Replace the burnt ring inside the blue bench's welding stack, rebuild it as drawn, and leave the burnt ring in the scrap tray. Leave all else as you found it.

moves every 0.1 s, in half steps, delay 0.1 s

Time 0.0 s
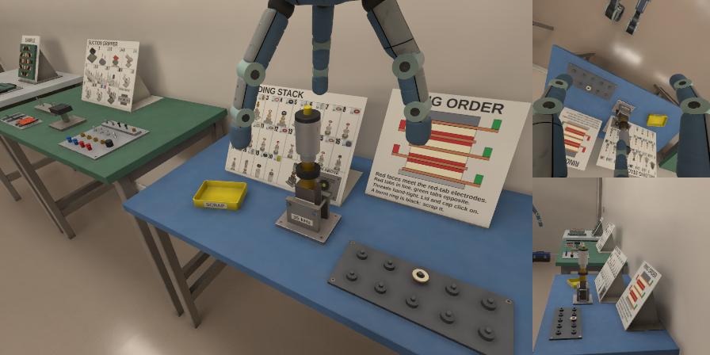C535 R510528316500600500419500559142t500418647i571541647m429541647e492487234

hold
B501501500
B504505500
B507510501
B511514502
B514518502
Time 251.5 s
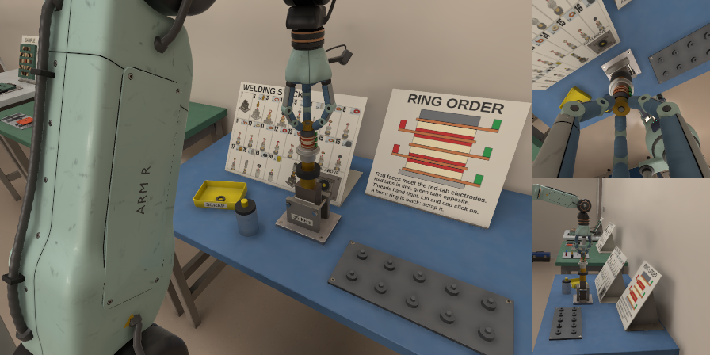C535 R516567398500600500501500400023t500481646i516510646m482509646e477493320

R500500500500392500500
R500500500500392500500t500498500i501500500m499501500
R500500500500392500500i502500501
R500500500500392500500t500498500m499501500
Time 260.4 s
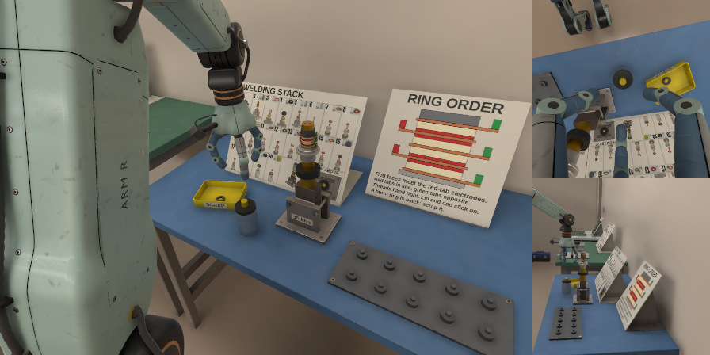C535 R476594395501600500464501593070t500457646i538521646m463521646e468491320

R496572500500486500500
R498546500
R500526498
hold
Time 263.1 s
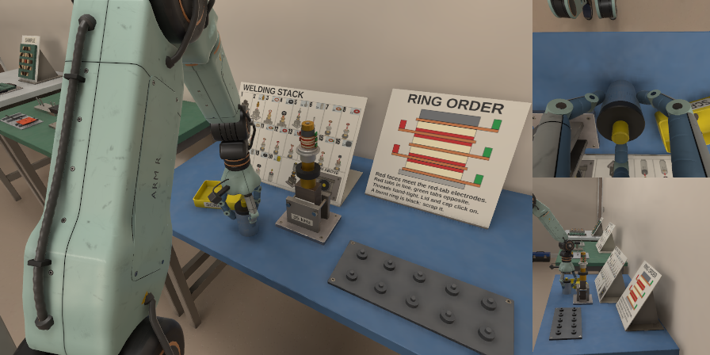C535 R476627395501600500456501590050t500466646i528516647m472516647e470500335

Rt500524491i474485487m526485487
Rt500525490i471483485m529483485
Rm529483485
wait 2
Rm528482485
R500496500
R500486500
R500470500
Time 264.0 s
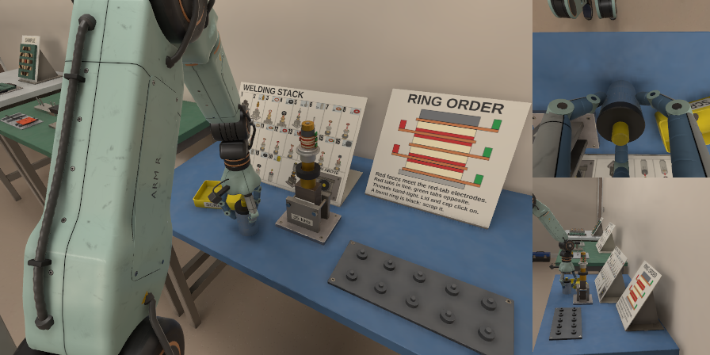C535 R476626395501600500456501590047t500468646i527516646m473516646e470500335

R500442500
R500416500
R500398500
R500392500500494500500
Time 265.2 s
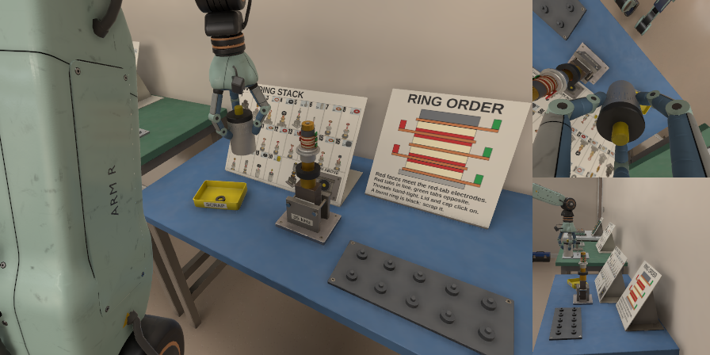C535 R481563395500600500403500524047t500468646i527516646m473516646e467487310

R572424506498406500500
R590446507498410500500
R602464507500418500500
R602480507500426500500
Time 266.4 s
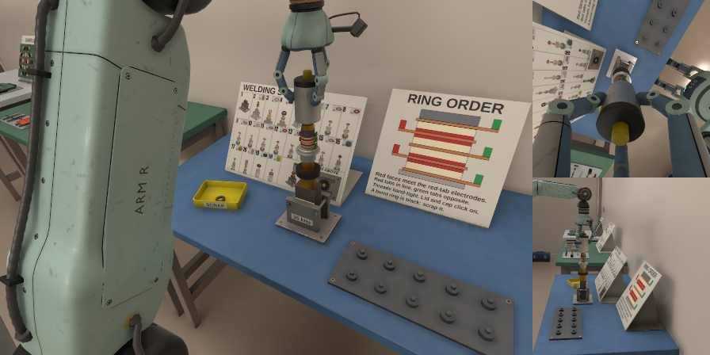C535 R516552398500600500435500424047t500468646i527516646m473516646e477493320

hold
R498508498t500527488i469480481m532479480
R498520498t500530486i465478478m536477477
R498532498t500531485i464478477m536477476
R500542500
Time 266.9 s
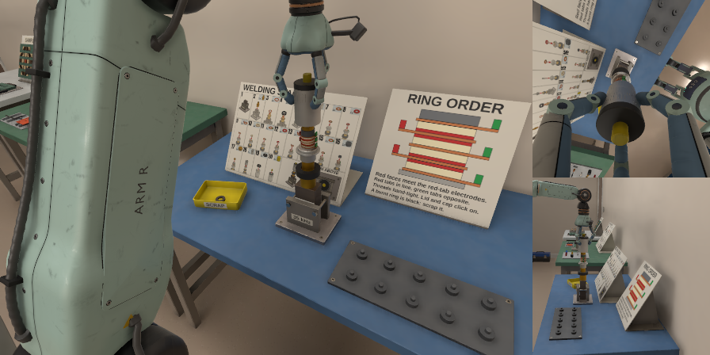C535 R516555398500600500435500424046t500468646i527515646m473516646e476493320

R500548500
R500546500
R500536500
R500526500
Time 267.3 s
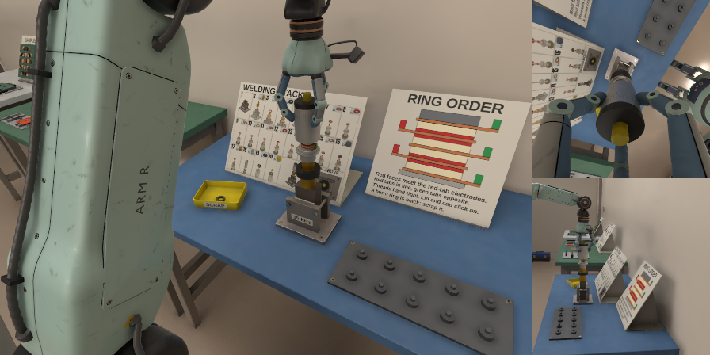C535 R515566398500600500435500424046t500469646i526516646m473516646e477493320

R500516500
R500512500
R500506500
hold
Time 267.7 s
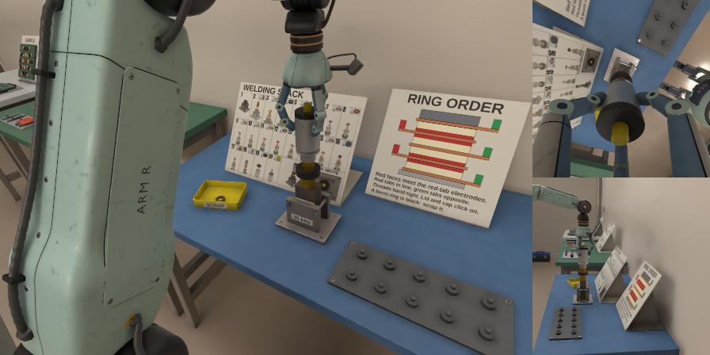C535 R516569398500600500435500424046t500469646i526516646m473516646e477493321

hold
R500500500500528500500
R500500500500560500500
R500500500500584500500
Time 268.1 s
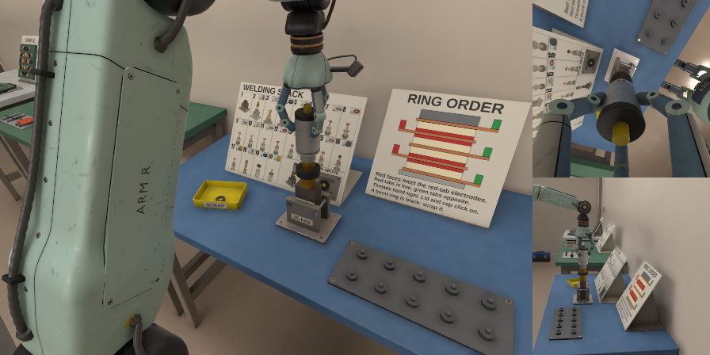C535 R516569398500600500429500430046t500469646i526516646m473516646e477493320

R500500500500598500500
R500500500500604500500
R500500500500608500500
R500500500500606500500
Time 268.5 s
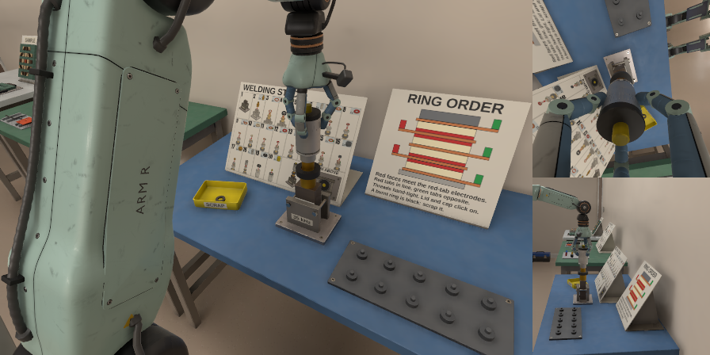C535 R516569398500600501400501494046t500469646i526516646m473516646e477493320

R500500500500604500500
R500500500500606500500
R500500500500606500500
R500500500500608500500
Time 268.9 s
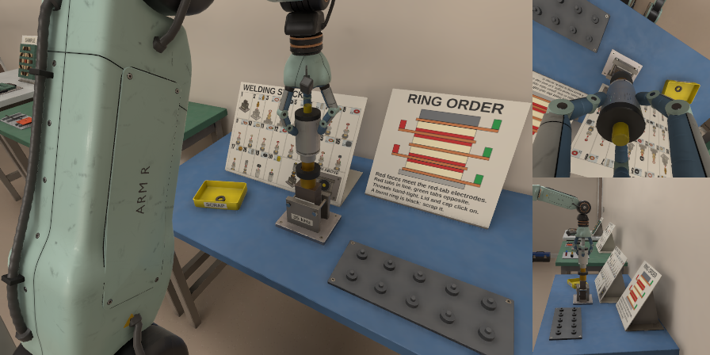C535 R516570398501600500426501567046t500469646i526516646m473516646e477493320

R500500500500606500500
R500500500500606500500
R500500500502606500500
R500500498502608500500
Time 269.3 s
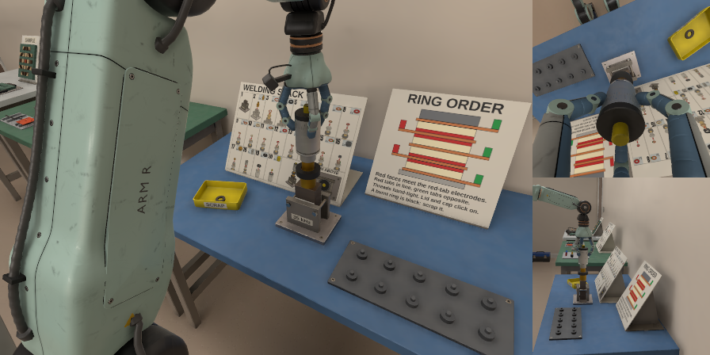C535 R515570398501600499498501600046t500469646i526516646m473516646e477493321

R500500498500606500500
R500500500500606500500i465477476m536476475
R500500500500606500500
R500500498500604498500
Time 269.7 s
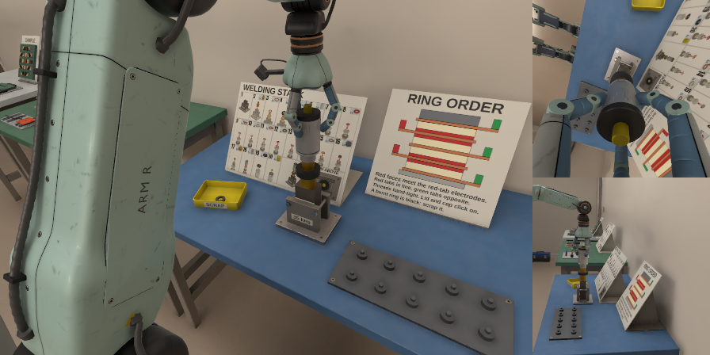C535 R516570398500600499572500569046t500469646i527516646m473516646e477493321

R500500500500606498500
R498500500502608498500
R500500498502606498500
R500500500500608500500
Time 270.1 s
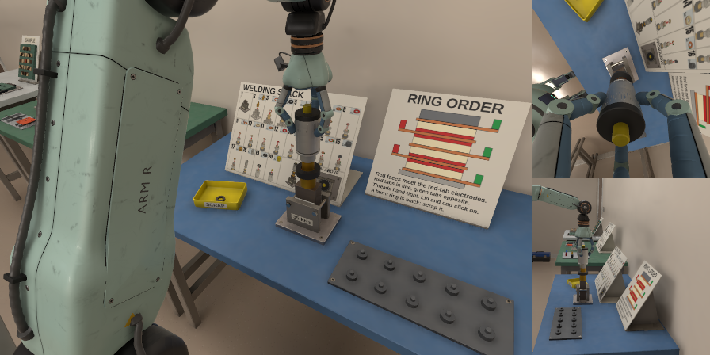C535 R516570398500600500600500497046t500469646i527515646m473516646e477493321

R498500500500606500500
R498500500500604498500
R498500500500606498500
R500500500500608498500
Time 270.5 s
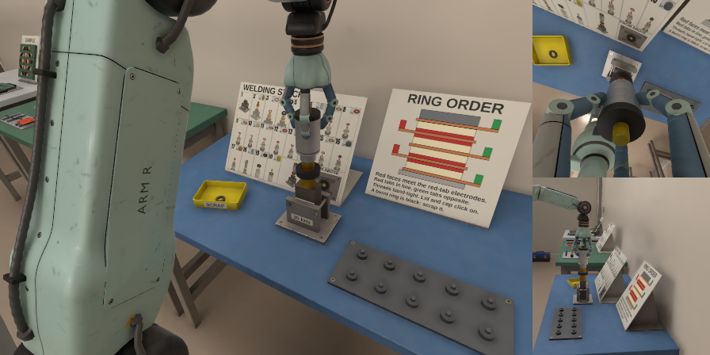C535 R516570398500600500567500425046t500469646i527515646m473516646e477493321

R500500500500604500500
R498500500500590500500
R500500500500572498500
R500500500500540498500
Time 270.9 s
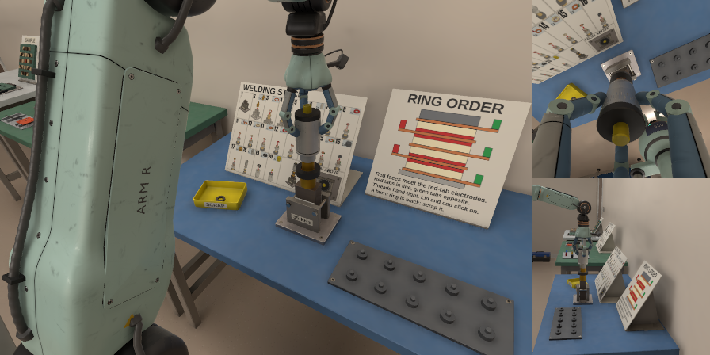C535 R516570398500600500496500400046t500469646i527515646m473516646e477493321

R498500500498514500500
hold
R500500500
hold
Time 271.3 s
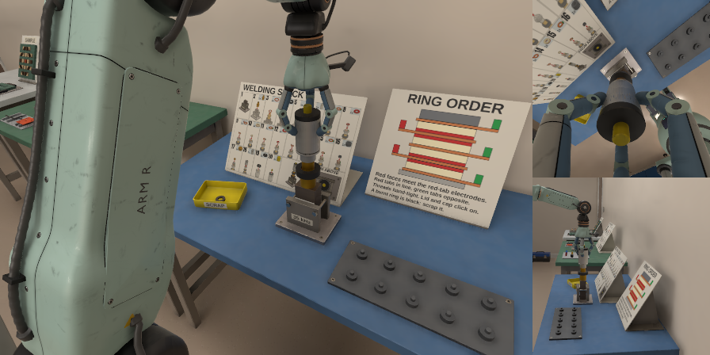C535 R516570398500600500478500402046t500469646i527515646m473516646e477493321

Ri464479476m535475475
Rt500524490i471483484m528481484
R500502500500496500500t500508497i489494496m510493496
R500502500500490500500t500499500i501500500m500501500
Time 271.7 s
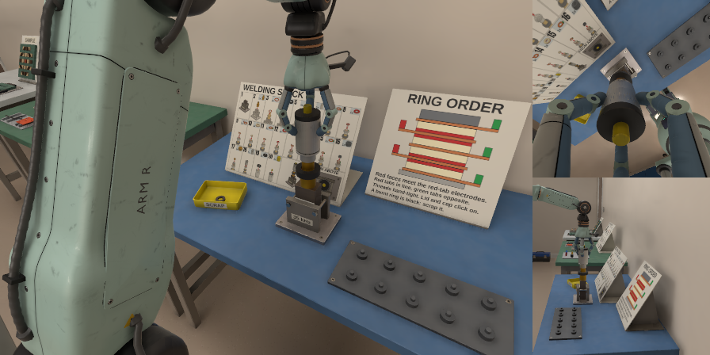C535 R516570398500600500479500402047t500468646i527516646m473516646e477493321

R498500500500470500500t500497500i503501500m498502500
R500502500498446500500t500496500i504502500m497503500
R500502500498422500500t500494500i505503500m495503500
R500500500500404500500
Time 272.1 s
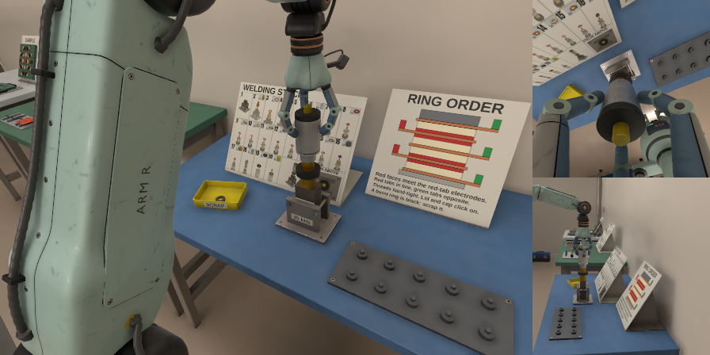C535 R516570398500600500509500400054t500464646i530517646m470518646e477493321

R500498500500396502500t500498500
R500498500500394502500
R500500500500394500500t500500501
R500500500500394500500
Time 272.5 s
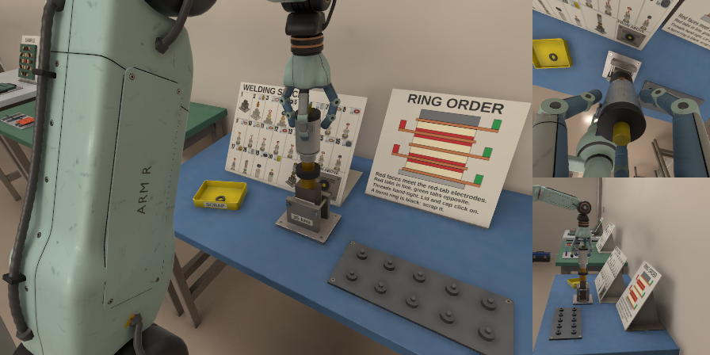C535 R515570398500600500584500445062t500461646i534519646m467520646e477493321

R500500500500394500500
R500500500500396500500
R500500500500394500500
R500500500498394502500
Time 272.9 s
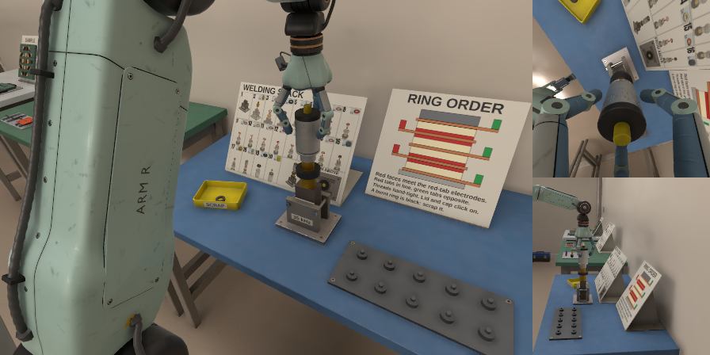C535 R515570398501600500599499513062t500461647i534519646m467520646e477493320

R500500500498394502500
R500500502500394500500
R500498500500394500500
R500498500500394500500
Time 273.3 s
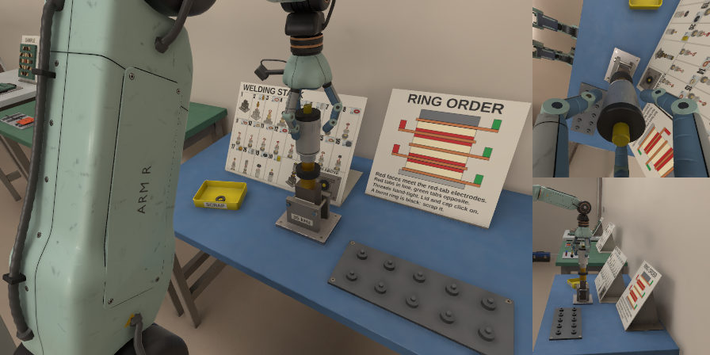C535 R515570398500600500550500586062t500461647i534519646m467520646e477493321

R500500500500394500500
R500500500498392500500
R500500500498394500500
R500500500500394502500
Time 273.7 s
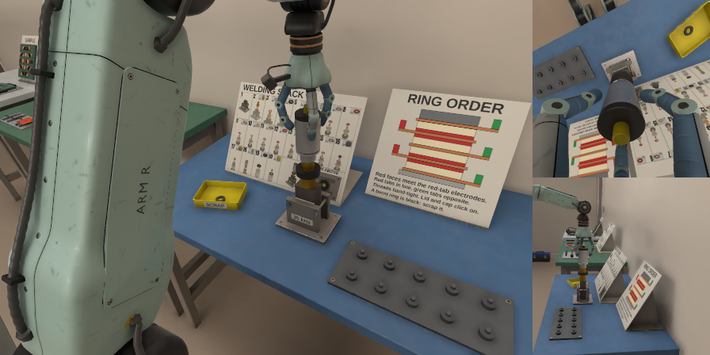C535 R515569398501600500482500598062t500461647i534519646m467520646e477493321

R500500500500394502500
R500500500500394500500
R500500500500394500500
R500500500500394500500
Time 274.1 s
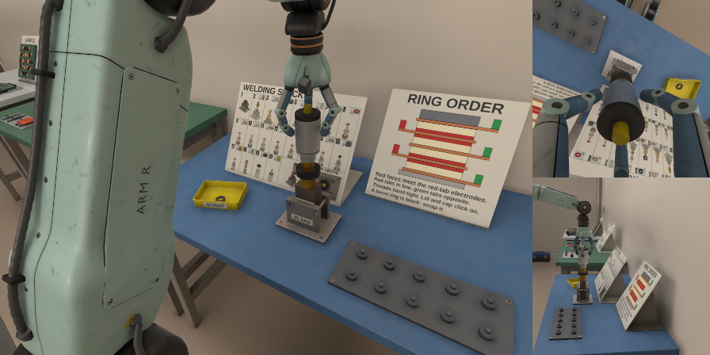C535 R515570398500600500416500555062t500461647i534519646m467520646e477493321

R500500500500396500500
R500500500500394500500
R500498500500392500500
R500500500500398500500
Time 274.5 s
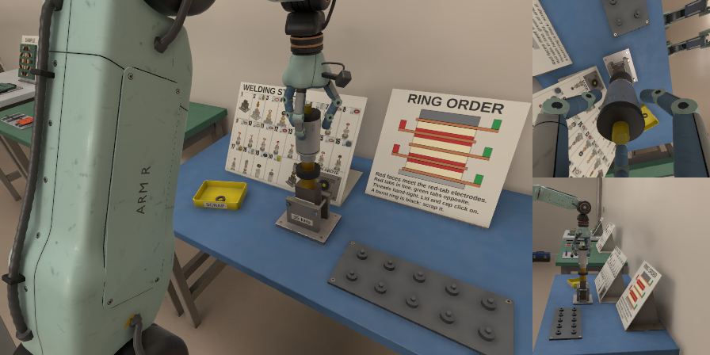C535 R515569398500600500406500467062t500461647i534519646m467520646e477493320

R500500500500412500500
R500500500500430500500
R500500500500460500500
R500500500500486500500
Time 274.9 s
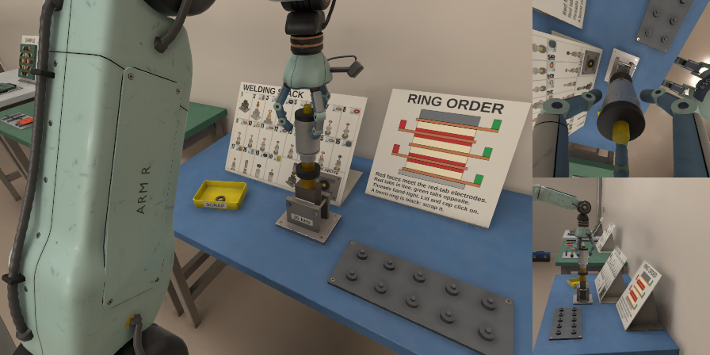C535 R515569398500600500435500424062t500461647i534519646m467520646e477493321

hold
hold
Rt500506500i496498501m503497501
hold
Rt500506499i496498500m504497500
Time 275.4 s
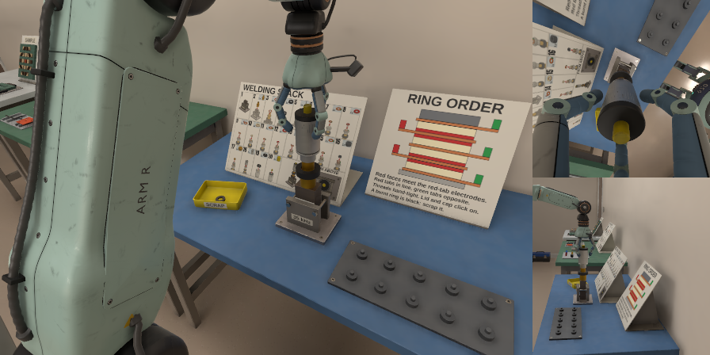C535 R515569398500600500435500424058t500464647i532519647m468519647e477493321

Rt500506500i495497500m505497500
Rt500501500i495497500m505497500
Ri500499500m505498500
Rt500507497i492495497m508496497
Rt500521492i477486489m522487489
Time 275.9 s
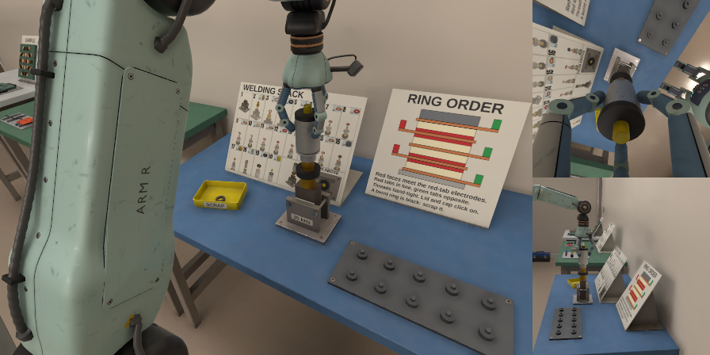C535 R515569398500600500435500424051t500466647i529517647m472516647e477493321

R502500500t500531486i464479478m535480479
Rt500533484i461478475m537479476
hold
hold
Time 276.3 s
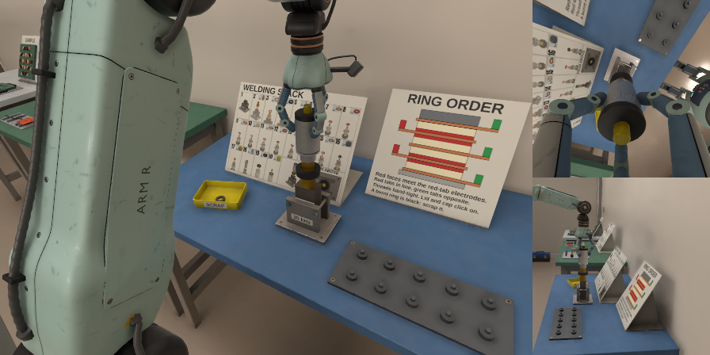C535 R516570398500600500435500424046t500469646i527517646m473515646e477493321

R500498498500516500500i463476476
R500498498500542500500t500531485
R500498500500570500500
R500498500500592498500
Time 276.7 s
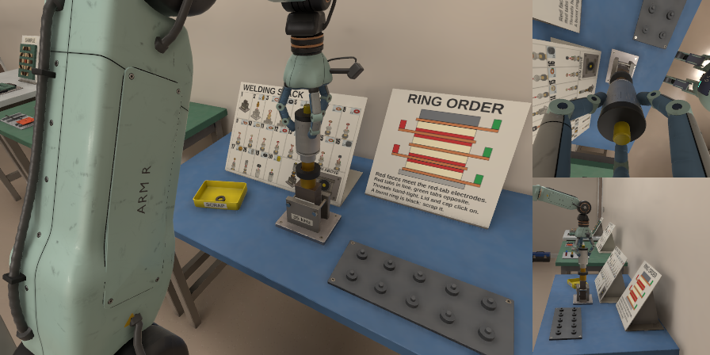C535 R516570398500600500415500447046t500469646i527517646m473515646e477493321

R500498498500602498500
R500498498500608500500
R500498500500608500500
R500498500500606500500
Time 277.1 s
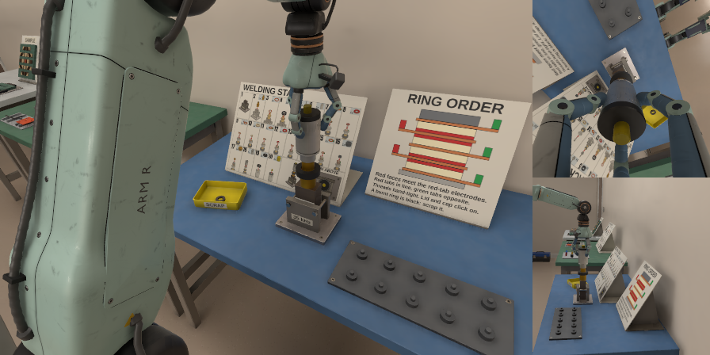C535 R516570398500600500401500513046t500469646i527517646m473515646e477493321

R500498498500606500500
R500498498500606500500
R498498500500608498500
R498498500500606498500
